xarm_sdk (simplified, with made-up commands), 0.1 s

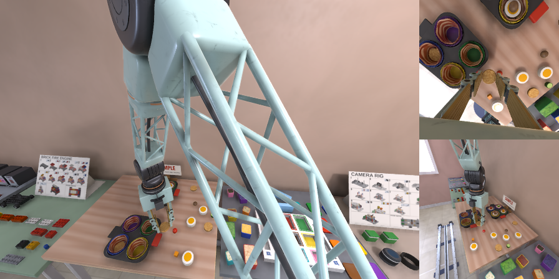R 469 488 941, 0 -2 -100, 58 -81 1, 45. Base. Camera 71 221 1597, 89 11 -44, 12 -99 0
arm.set_servo_cartesian([469.3, 488.0, 941.5, 179.2, 0.5, 35.7])
arm.set_gripper_position(216)
base.move(0.0, 0.0, 0.0)

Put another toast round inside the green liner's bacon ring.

arm.set_servo_cartesian([474.1, 532.9, 947.5, 180.1, -0.2, 35.7])
arm.set_gripper_position(214)
